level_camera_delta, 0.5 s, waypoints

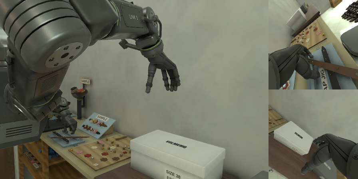R 78 75 614, 0 100 0, 73 0 68, 81, tips 13 -10 103, 18 89 104, 3 90 105, -11 90 102, -24 88 86. L -391 444 1215, -1 100 0, -86 -1 51, 17, tips 14 -19 90, 14 -60 91, 5 -37 62, -9 -33 56, -18 -33 50. Base. Camera 494, 0 13 99, 100 -2 0

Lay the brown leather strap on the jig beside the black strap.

R500500500500500500500 L500499499501397499501t500500500i500499500m500500499r500500500l500500500 B500500500
